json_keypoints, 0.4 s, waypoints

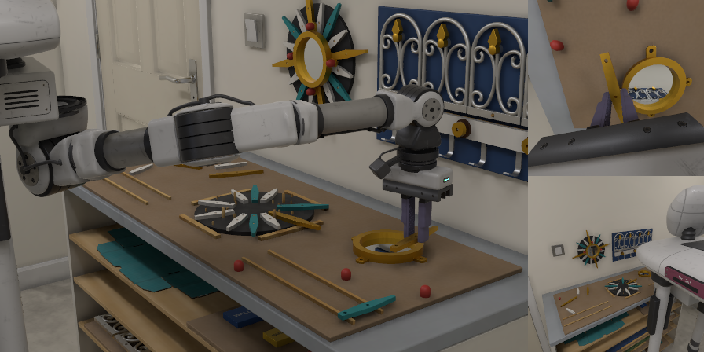R 785 -322 67, 1 0 -100, -37 93 -1, 18. Base. Camera 9 -1401 569, 40 87 -29, 91 -42 -3
{"arm": {"points": [783.4, -321.9, 187.0, 791.5, -339.9, 67.1, 777.6, -304.7, 66.9]}, "base": [0.0, 0.0, 0.000]}

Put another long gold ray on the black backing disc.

{"arm": {"points": [733.1, -184.2, 201.2, 740.6, -190.4, 81.2, 725.9, -176.8, 81.3]}, "base": [0.1, -0.1, -0.001]}
